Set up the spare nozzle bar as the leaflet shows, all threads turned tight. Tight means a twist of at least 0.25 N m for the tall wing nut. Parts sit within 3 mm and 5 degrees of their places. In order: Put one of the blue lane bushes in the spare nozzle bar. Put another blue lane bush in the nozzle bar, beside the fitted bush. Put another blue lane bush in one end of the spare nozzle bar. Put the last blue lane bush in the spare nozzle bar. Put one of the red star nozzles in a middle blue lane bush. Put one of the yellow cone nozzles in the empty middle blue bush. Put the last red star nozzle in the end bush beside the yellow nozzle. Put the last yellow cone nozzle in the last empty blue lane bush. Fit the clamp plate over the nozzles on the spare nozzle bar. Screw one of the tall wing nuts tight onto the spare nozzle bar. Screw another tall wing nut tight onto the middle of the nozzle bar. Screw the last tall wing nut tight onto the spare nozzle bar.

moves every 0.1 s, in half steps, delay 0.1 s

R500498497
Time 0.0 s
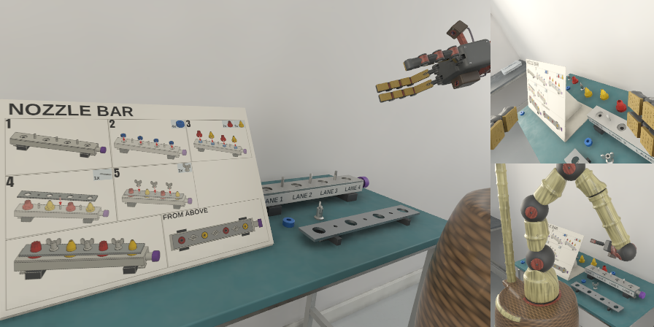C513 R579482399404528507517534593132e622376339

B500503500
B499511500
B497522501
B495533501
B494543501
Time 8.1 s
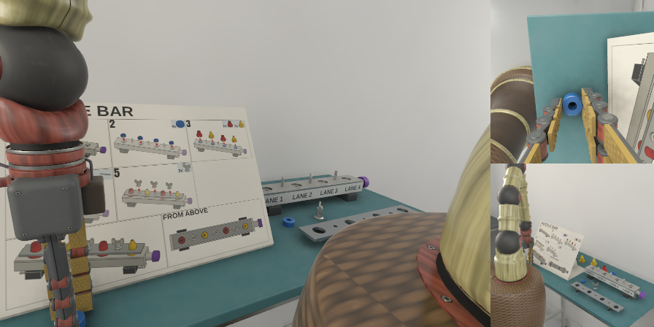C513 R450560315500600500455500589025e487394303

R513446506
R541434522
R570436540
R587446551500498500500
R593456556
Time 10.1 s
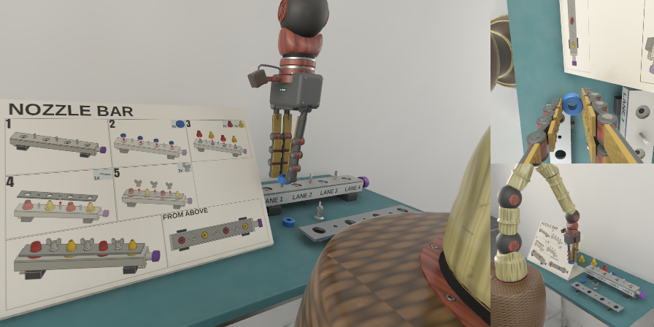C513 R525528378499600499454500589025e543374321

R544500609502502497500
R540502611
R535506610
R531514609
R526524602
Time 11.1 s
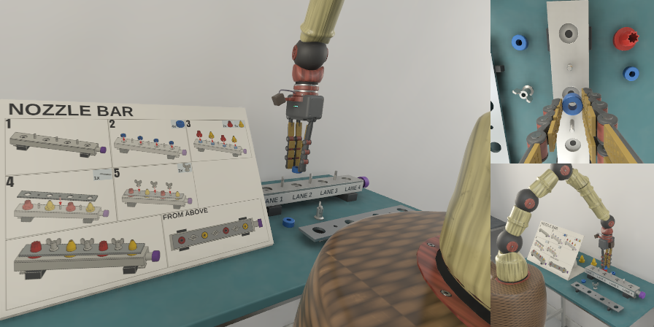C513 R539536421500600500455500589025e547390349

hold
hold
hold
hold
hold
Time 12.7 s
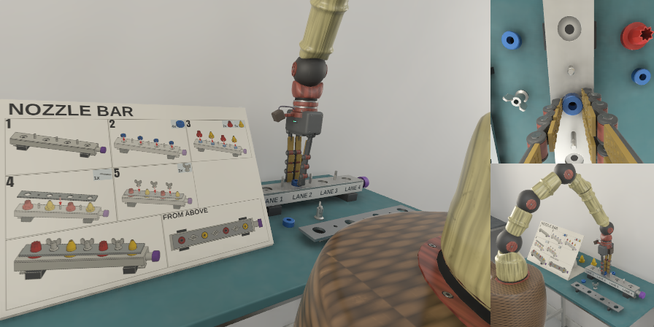C513 R540546420500600501455499589025e546395354

R500508497
hold
hold
R501514496
R501522496
R501528496
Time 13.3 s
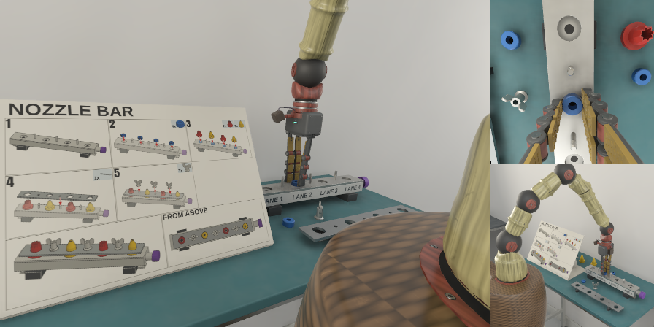C513 R540547420500600501455499589026e546396355

R502532494
hold
hold
R501520496
R501508496
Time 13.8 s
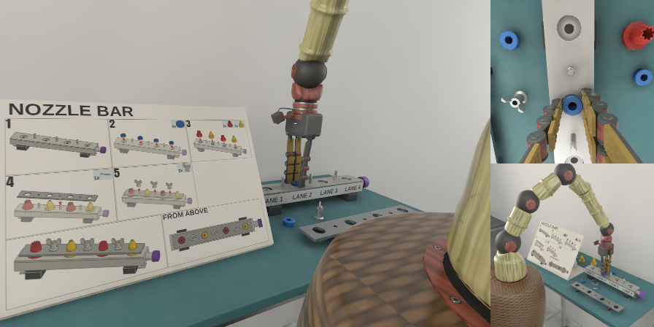C513 R540547420500600500455500589025e546396356

R501498496
R501490496
R500488497
hold
hold
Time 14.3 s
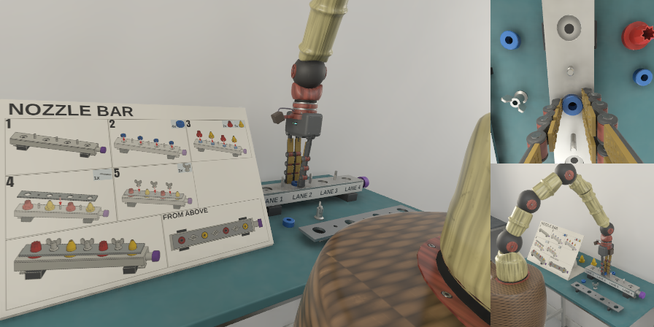C513 R540547420500600500455500589025e546395354

R500488497500500500510
R500488497500500500507
hold
hold
hold
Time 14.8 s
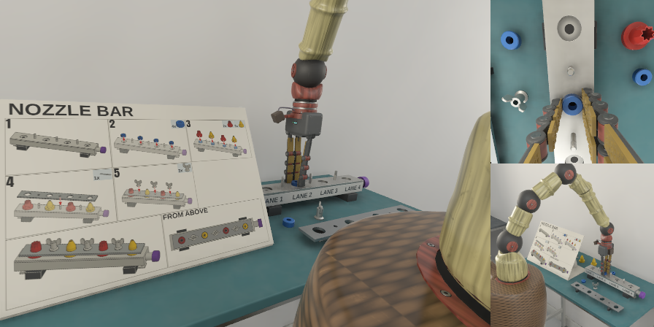C513 R540545420500600500455500589030e546395354

hold
R501494498
R501482498
R501478498
hold
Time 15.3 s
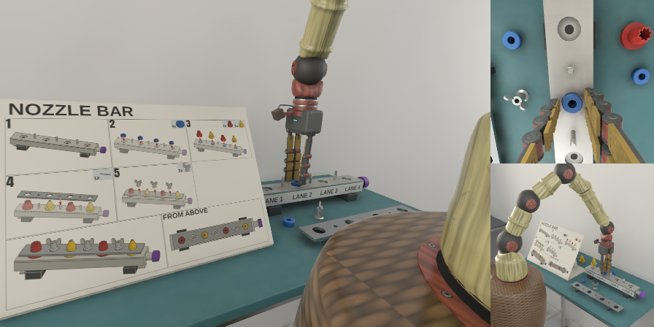C513 R540544420500600500455500589033e546394353

R501496496
hold
hold
hold
hold
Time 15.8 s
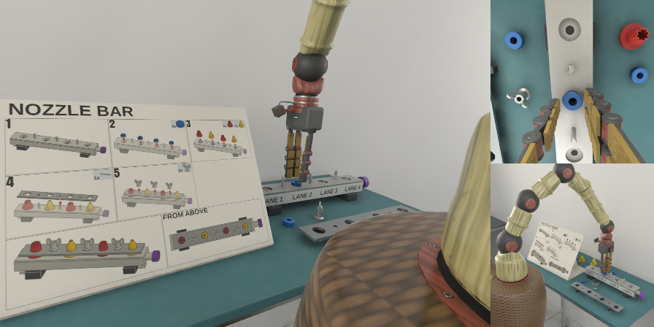C513 R540543420500600500455500589033e546393352

R501496496
hold
hold
hold
R500496497500500500480
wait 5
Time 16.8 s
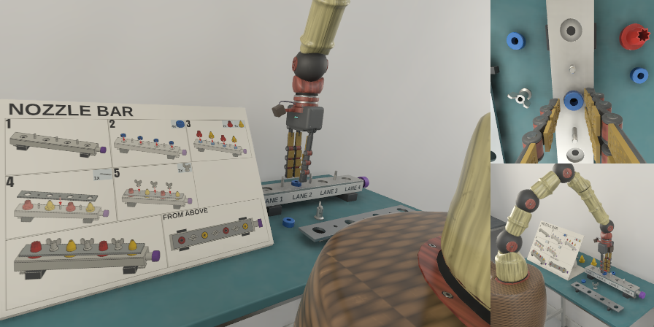C513 R540543420500600500455500589031e546393352

hold
hold
hold
hold
R500502500
R501508498
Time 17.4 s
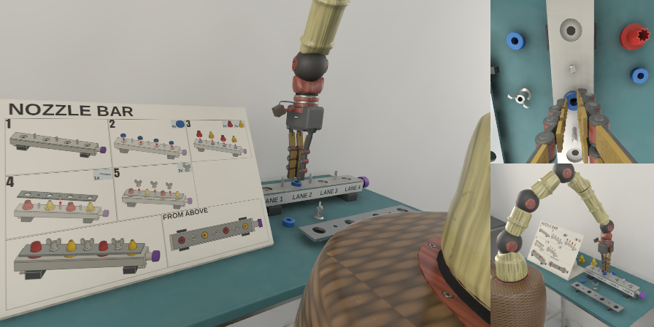C513 R540543420500600500455500589013e546393352

R500516497
R501520496
R501522496
R501530496
R499534494
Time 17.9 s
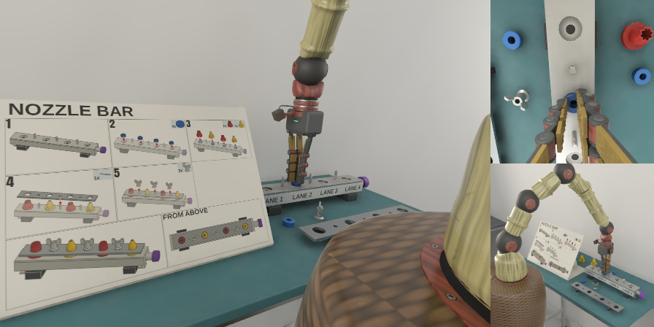C513 R540545420500600501455499589013e546395354

hold
R501526496
R500510497
R500500497
hold
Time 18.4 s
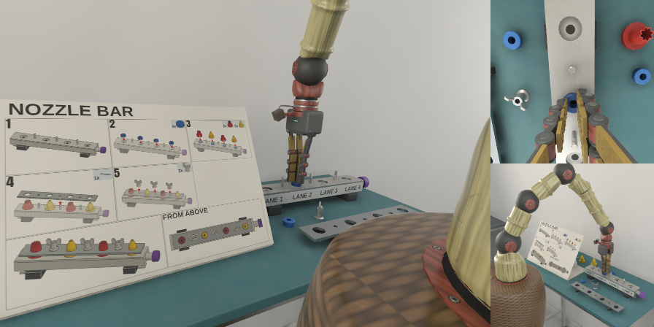C513 R540545420500600500455500589012e546395354

hold
hold
R501474496500500500529
R497452500
R479442527
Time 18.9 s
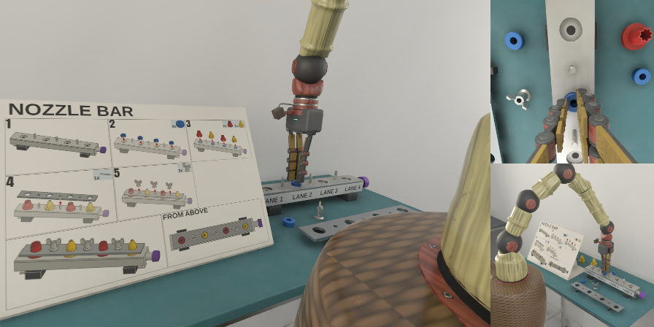C513 R540542420500600500455500589013e546394353

R461458549
R444482573
R438506581
R439524580
R447532570
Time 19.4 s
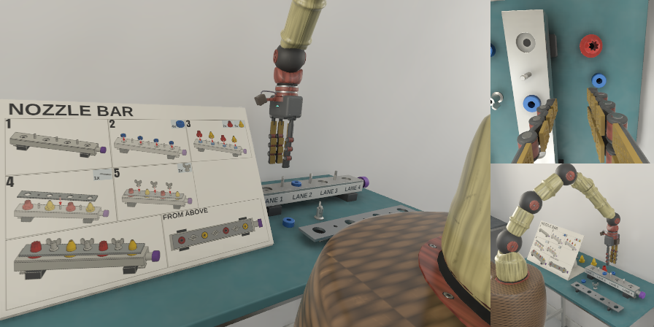C513 R528537436501600499455501589041e541397357

R466540542
R485540516
R497526500
hold
hold
